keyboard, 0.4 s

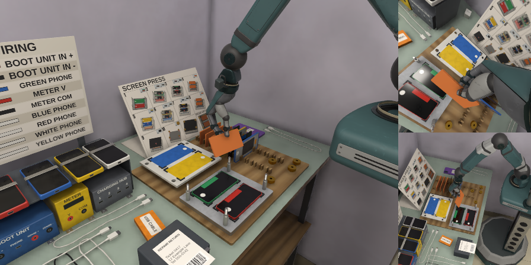R 83 383 733, 32 87 -37, -63 49 60, 1, tips 15 39 124, 24 54 125, 7 54 125. Base. Camera 563, 0 46 89, 100 -1 0

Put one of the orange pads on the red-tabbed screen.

> d14 f10 s84 k3 q3 l8 x1
